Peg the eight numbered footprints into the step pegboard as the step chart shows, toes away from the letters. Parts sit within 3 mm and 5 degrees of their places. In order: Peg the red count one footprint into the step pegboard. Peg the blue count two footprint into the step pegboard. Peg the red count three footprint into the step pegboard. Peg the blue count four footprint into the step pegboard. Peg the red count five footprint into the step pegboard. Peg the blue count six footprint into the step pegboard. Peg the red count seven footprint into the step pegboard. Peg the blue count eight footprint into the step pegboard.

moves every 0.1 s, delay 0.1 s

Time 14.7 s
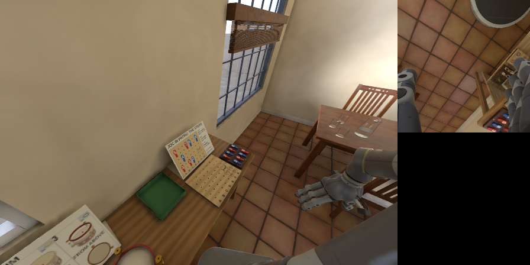C537 R637656322500600500401500516152t500408676i530590678m500590678r470590678e576535265 E509538

hold
B500500496
B500500485
B500500469
R501500499 B500500455
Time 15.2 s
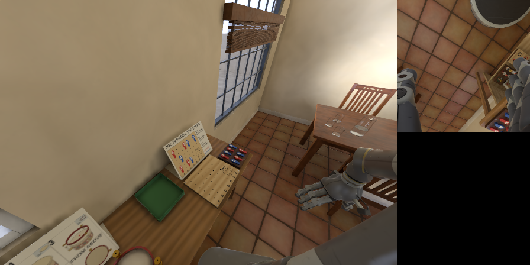C537 R637656322500600500401500516152t500408676i530590678m500590678r470590678e575535265 E509538

B500500444
R501500499 B500500436
B500500431
B500500429
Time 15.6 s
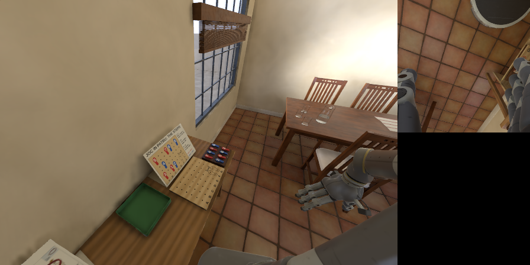C537 R638656322500600500401500516152t500408676i530590678m500590678r470590678e575535266 E509538

B500500430
B500500436
B500500444
B500500454
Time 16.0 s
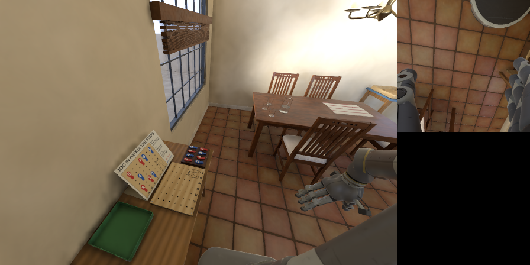C537 R638656322500600500401500516152t500408676i530590678m500590678r470590678e575535266 E509538

B500500467
R499500501 B500500482
B502500494
B511500499
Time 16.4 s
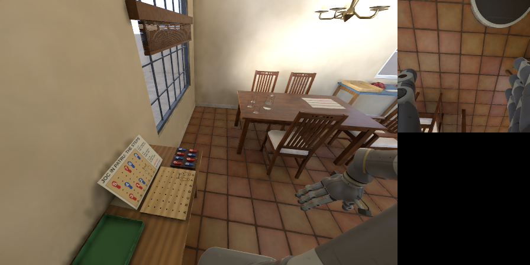C537 R638656322500600500401500516152t500408676i530590678m500590678r470590678e576535265 E509538

R499500501 B524500498
B536500496
B546500494
B554500493
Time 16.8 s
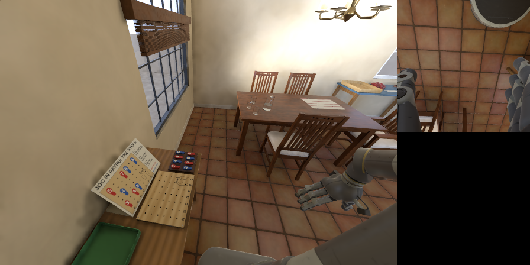C537 R637656322500600500401500516152t500408676i530590678m500590678r470590678e575535262 E509538

B560500492
B563499492
B562499492
B558500494
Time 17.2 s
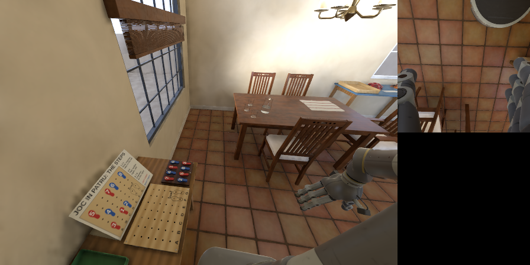C537 R637656322500600500401500516152t500408676i530590678m500590678r470590678e575535261 E509538

B552500495
B544500494
B534500495
B521500497
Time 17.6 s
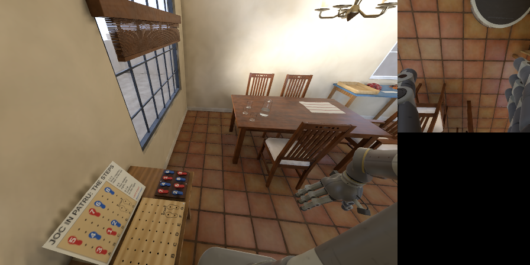C537 R637656322500600500401500516152t500408676i530590678m500590678r470590678e575535262 E509538

R500499498 B509500498
hold
hold
hold
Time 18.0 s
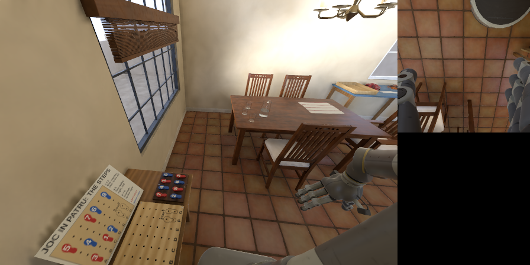C537 R638656322500600500401500516152t500408676i530590678m500590678r470590678e576535265 E509538

hold
E508504
E531516
E564533
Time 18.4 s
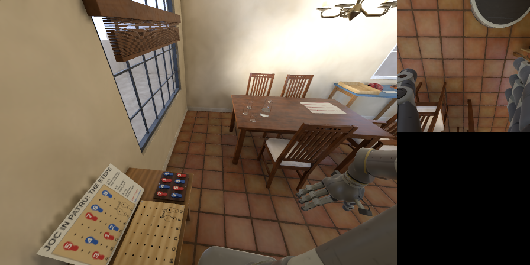C538 R639656319500600500402500518152t500408676i530590678m500590678r470590678e576535264 E510538

R500500500 E597550
E619562
E626566
E617561
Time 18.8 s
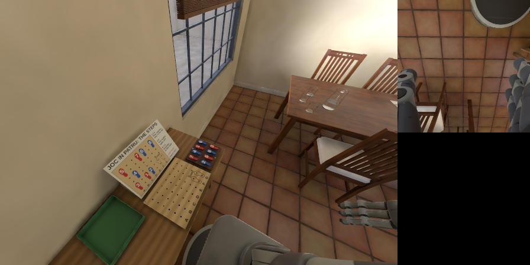C552 R664651246500600500421500561152t500408676i530590678m500590678r470590678e582530226 E537553

E592548
E556529
R500500499
hold
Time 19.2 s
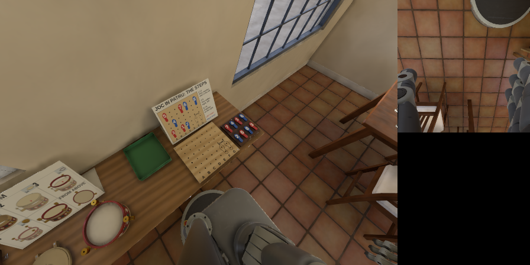C562 R660649197500600500443500582152t500408676i530590678m500590678r470590678e576528203 E555562

hold
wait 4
Ri500506497r500506497
Ri500517492r500517492
Ri500522488r500522488
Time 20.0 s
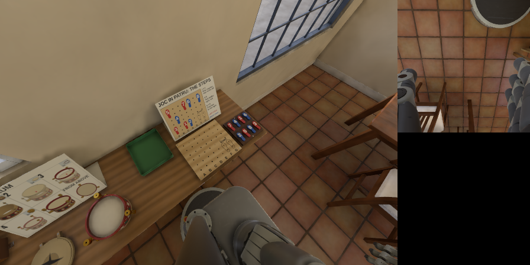C562 R659649194500600500445500584152t500408676i530591678m500590678r470591678e575528201 E556562

Ri500522487r500522487
Ri500517488r500517488
Ri500513489r500513489
Ri500508493r500508493
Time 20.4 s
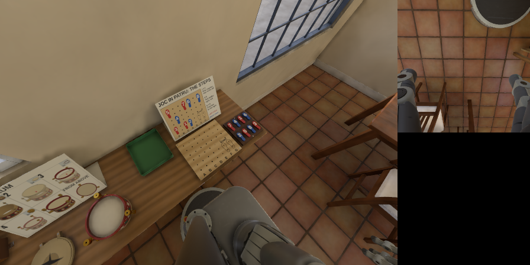C562 R659649194500600500445500584152t500407676i530617664m500590678r470617664e575528201 E556562

hold
R499500502t500504500m500496500
R497500508500496500500t500512500m500488500
R494501516500491500500
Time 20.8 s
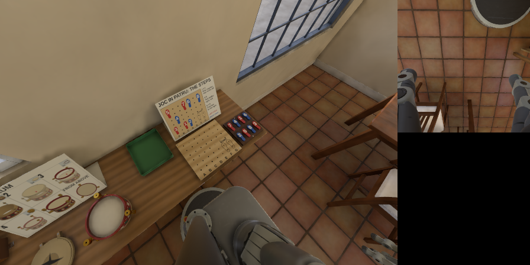C562 R659649194500600500445500584152t500408676i530625657m500589678r470625657e575528201 E556562

R489502526500489500500t500510499m500490499
R485503534500489500500t500508499m500490499
R482504542500489501500t500507500m500489500
R480505548500489501500t500507500m500488500
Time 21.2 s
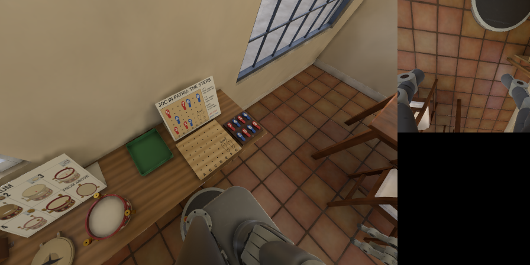C562 R655650205500600500433500574129t500422676i530625657m500574678r470625657e572526206 E556562

R480505551500489500500t500507500m500488500
R479505550500489500500t500507500m500488500
R479505550501489501500t500508500m500488500
R480505550501489501500t500508500m500488500
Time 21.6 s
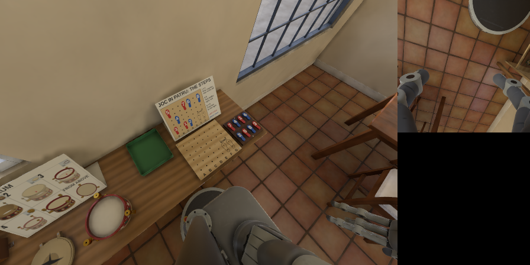C562 R646652227500600499421500562107t500429676i530625657m500560678r470625657e568524213 E556562

R480506550501489500500t500509500m500488500
R479506550501489500500t500509500m500488500
R479506550501489500500t500510499m500488500
R479506550500489501500t500510500m500488500
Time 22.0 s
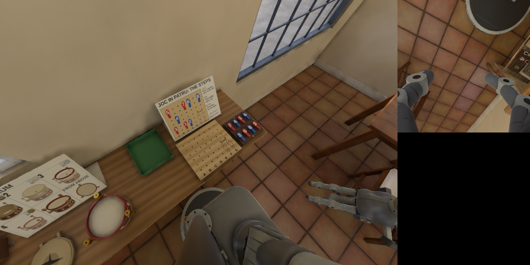C562 R637654249500600499412500547084t500438676i530625657m500545678r470625657e567523217 E556562

R479507550500489501500t500510500m500488500
R480507550501489500500t500511500m500488500e517505505
R480507550501490500500t500512500m500490500
R480507549501490501500t500512500m500495500
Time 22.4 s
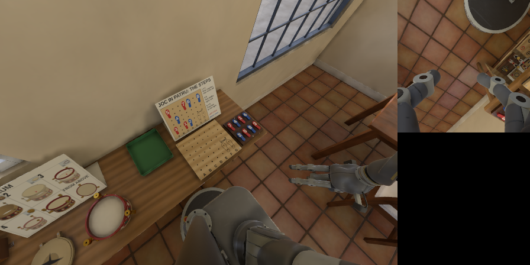C562 R628657271499600499405500532058t500449676i530625657m500531678r470625657e573525221 E556562

R480508550501489501500t500512500m500497500
R479509550501489500500t500512500
R479509550501489500500t500513500
R479509550501489500500t500503499m500495499
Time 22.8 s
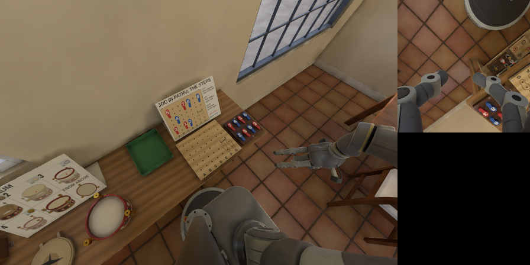C562 R619661294499600499401499516039t500463676i530625657m500525678r470625657e583529228 E556562

R480510550501489500500t500509497i500495504m500483495r500495504
R480510549501489500500t500502500i500500501m500499500r500500501
R480511549501489500500t500509498i500497503m500492497r500497503
R480511549501489500500t500502501i500502498m500509502r500502498
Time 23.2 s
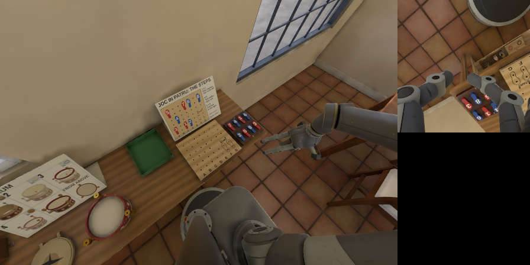C562 R610665316499600499400499499021t500471675i530622659m500515676r470622659e593536240 E556562

R479512549501489500500m500507502
R479513549501489500500i500502498r500502498
R480514548501489500500
R481515548501489500500
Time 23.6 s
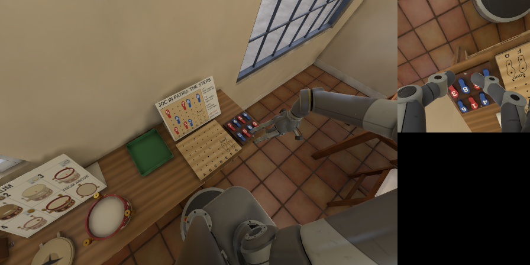C562 R601671338499600499402498483026t500474675i530624657m500523678r470624657e598546257 E556562

R480516548501489500500
R480518547501489500500
R481520546501489500500
R482523546501489500500
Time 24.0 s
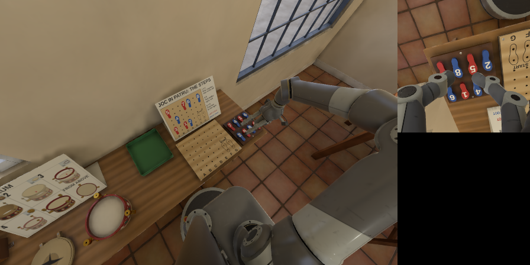C562 R593678359498600498406498466027t500473676i530625657m500524678r470625657e598559275 E556562

R482527544501489500500
R483530540501489500500
R487532532501489500500
R491532524501490500500
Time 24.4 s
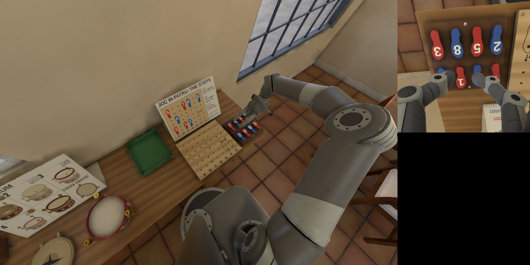C562 R585690378498600498413497451027t500473676i530625657m500524678r470625657e594576292 E556562

R495527515502493500500
R498520507502496499500
R500512502501498499500
R500506500
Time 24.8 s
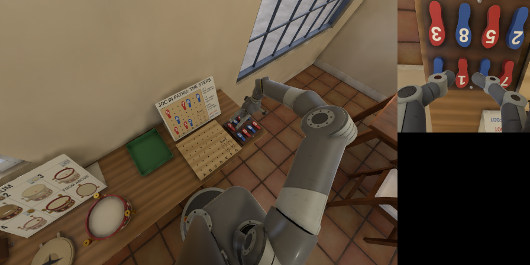C562 R582702386499600498419498441027t500473676i530625657m500524678r470625657e591588299 E556562

hold
hold
hold
hold
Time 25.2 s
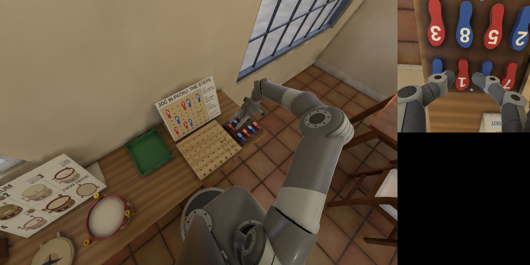C562 R582704386499600498420498441027t500473676i530625657m500524678r470625657e590589300 E556562

R501505499
R501510499500501501500
R501513499e505510500
R501514499
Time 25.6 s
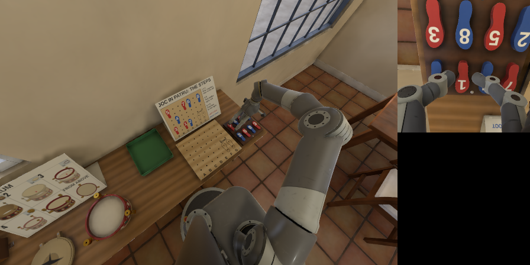C562 R582706386498600498419497441027t500473676i530625657m500524678r470625657e591590300 E556562

R501514498
R500513499
R500510500
R500507500
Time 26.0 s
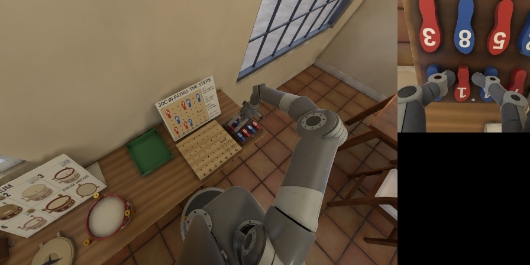C562 R582712385498600498419497441027t500473676i530625657m500524678r470625657e592594301 E556562

R500503500
hold
R499502499500500500500
Rt500499501
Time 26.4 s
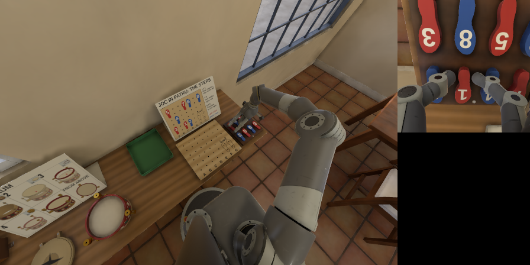C562 R582713386498600499419498441027t500474675i530625657m500524678r470625657e592595301 E556562

hold
Rt500503501m500496500
Rt500504500m500495500
Rt500505500m500495500
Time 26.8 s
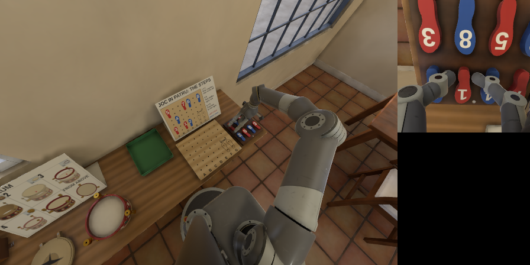C562 R582713386499600499419499441025t500474676i530625657m500523678r470625657e592595301 E556562

R499502499t500505500m500495500
Rt500505500m500495500
Rt500501500m500499500
Rt500503499i500498502m500495498r500498502
Rt500505498i500494505m500492496r500494505
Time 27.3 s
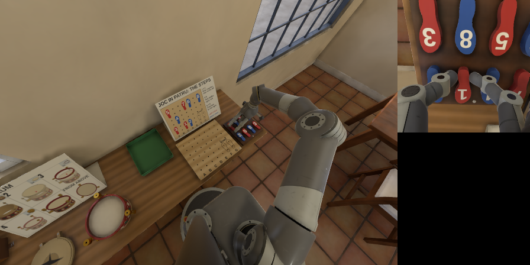C562 R583713386499600499419499441019t500477676i530625657m500519679r470625657e592594301 E556562

R499502499i500493506r500493506
R499497499t500506498i500492506m500492497r500492506
R499491499i500492506r500492506
R498481497t500505498i500492506m500494498r500492506
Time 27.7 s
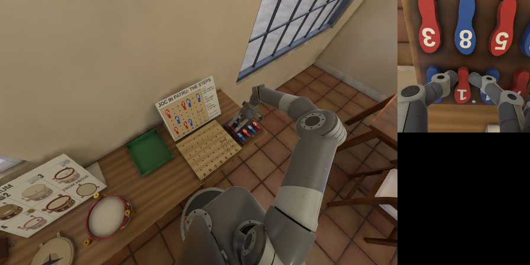C562 R582713386498600499419498441017t500478676i530618662m500518678r470618662e592594301 E556562

R495476493t500504499i500493505m500496499r500492505
R486478482i500494504r500494504
R476484471i500497502m500495499r500498502
R469491463i500499500r500501500
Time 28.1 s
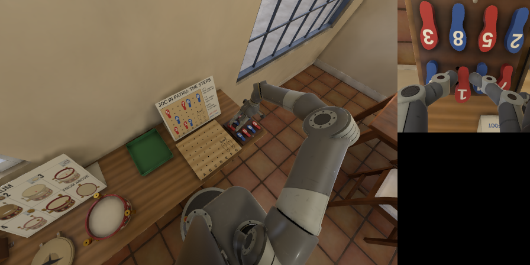C562 R579704382498600499419498441018t500478676i530609669m500519678r470609669e592585298 E556562

R466496459i500501499e500472485
R465499457e498476487
R465500457e495477489
R465500457e492478490
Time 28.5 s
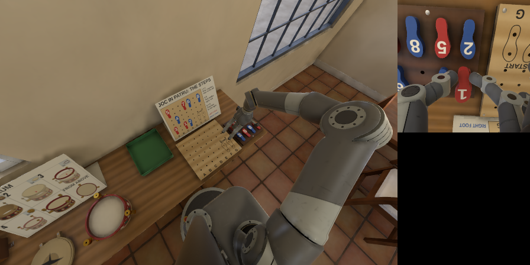C562 R565702365499600499419498441018t500478676i530609669m500519678r470609669e592572291 E556562

R465499457e489479492
R465499457m500493498e487480493
R465500457i500499501r500499500e485482494
R465500457t500505498i500497502m500492497r500498501e483484495
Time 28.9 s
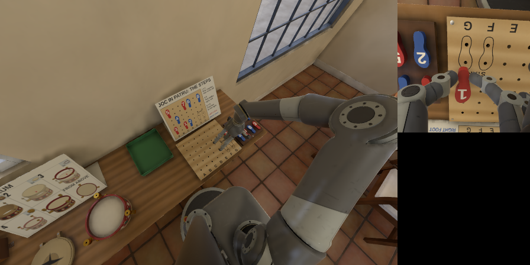C562 R549702346499600499419498442017t500478676i530609668m500519678r470609669e587562287 E556562

R465500458i500495503m500492497r500496502e481484496
R465500458i500494503r500494503e479485498
R465500458i500495503r500494503e478487498
R469502462i500496502r500495503
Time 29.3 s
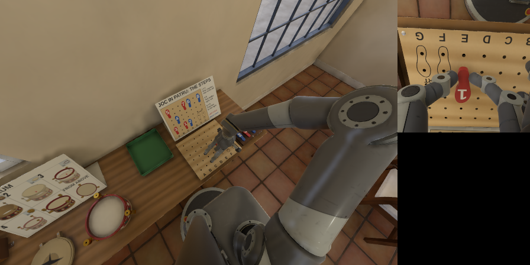C562 R533702327499600499419498442017t500478676i530605671m500518678r470605671e577554285 E556562

R474505467
R482509477
R488512486
R495510494t500503499i500503499m500495498r500503498
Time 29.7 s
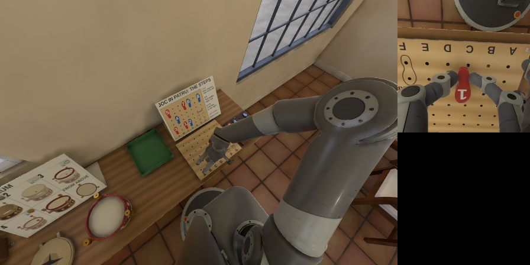C562 R521704313499600499419498441017t500478676i530601673m500518678r470601673e568551286 E556562

R498506498i500506497r500506497
R500502500i500507496r500507496
Ri500505497r500506497
hold
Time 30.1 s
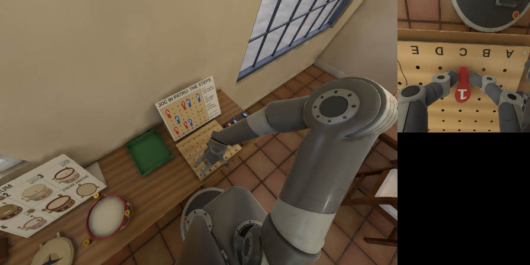C562 R520707311498600499419498441017t500478676i530605671m500519678r470606671e566553289 E556562

Ri500503499r500503498
R500501500
R501504499500501500500
R501508499500502500500i500501499
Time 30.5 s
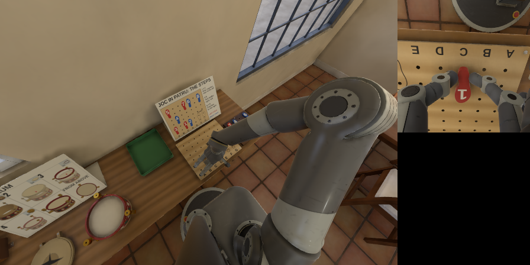C562 R520707311498600499419498442017t500478676i530611668m500519678r470610668e566553289 E556562

R500508500i500503498
R500507500
R501506499i500501499
R500505500i500501499
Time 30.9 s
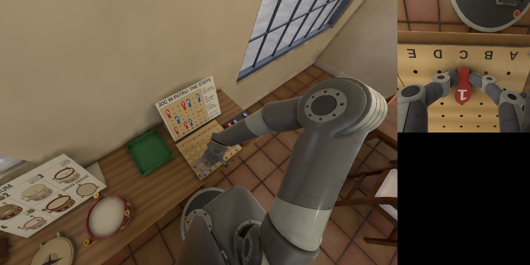C562 R520711311498600499418498443017t500478676i530613666m500519678r470610668e565555291 E556562

R500504500
R500503500i500499500
hold
Ri500497502
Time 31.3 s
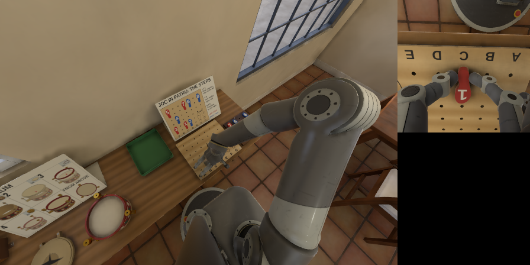C562 R520712311498600499418498443017t500478676i530612667m500519678r470610668e564556292 E556562

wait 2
Rt500501499m500497499
Rt500501500i500501499m500499500
Rt500498500m500502500
Rt500497500m500503500
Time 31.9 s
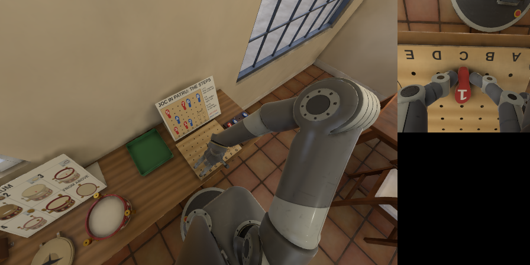C562 R520712311498600499418498443019t500478676i530611668m500520678r470610668e564556292 E556562

hold
Rt500497500
Rm500501500
hold
R500497500t500498501
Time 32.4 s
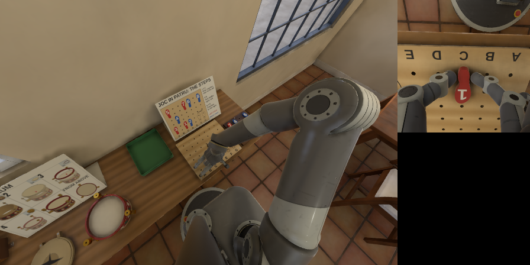C562 R520712311498600499418498443024t500475675i530611667m500522678r470610668e564556292 E556562

R500492500
R503486502t500500501i500505496m500501500r500506496
R509480506t500501500i500509493r500510493
R519482512i500510493r500511492
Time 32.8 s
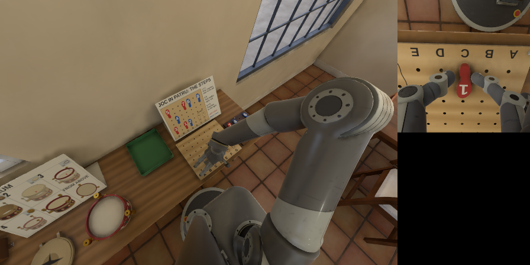C562 R522706313498600499418498443026t500474676i530615664m500523678r470615665e567552288 E556562

R530489521i500507495r500508493
R536495526i500505496r500505496
R538498527r500503497
R538500527500499500500i500504496r500505496
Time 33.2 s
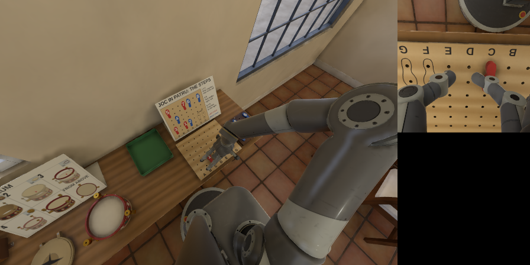C562 R534703321498600499418497443026t500474676i530622660m500523678r470621660e576552284 E556562

R537500526
R537500526r500503497
R537500527i500504496
R537500526
